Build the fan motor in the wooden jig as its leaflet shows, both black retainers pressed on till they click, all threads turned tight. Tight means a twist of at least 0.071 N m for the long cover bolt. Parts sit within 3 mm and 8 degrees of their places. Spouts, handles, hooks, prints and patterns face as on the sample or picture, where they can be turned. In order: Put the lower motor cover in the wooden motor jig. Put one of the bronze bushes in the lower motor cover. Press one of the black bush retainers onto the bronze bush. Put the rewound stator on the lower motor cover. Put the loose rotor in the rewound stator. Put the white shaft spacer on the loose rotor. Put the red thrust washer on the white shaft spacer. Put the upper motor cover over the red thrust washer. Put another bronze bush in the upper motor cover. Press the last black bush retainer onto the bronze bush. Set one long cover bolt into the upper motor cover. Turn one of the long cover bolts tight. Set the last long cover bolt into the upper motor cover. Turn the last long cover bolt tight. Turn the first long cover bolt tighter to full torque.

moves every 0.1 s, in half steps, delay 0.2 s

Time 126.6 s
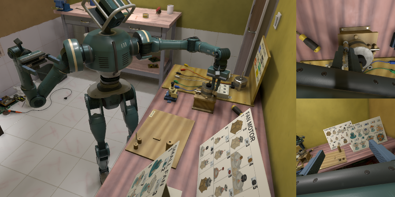C535 R393606459584507446446501416110e344677499 L598665512501600500414500551013e573624582

L500498500498392501500
L500500500498392501500
L501500502500392500500
L500500500500392500500
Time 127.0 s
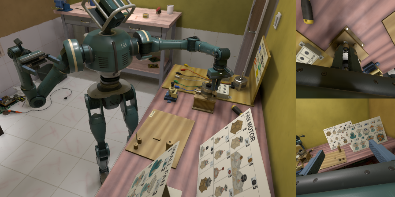C535 R393606459584507446446501416110e344677499 L598665512501600500405500469013e573623582

L500500500500390500500
L500500500498392501500
L500500500498392501500
Re499500498 L500500500501390502500e500494500
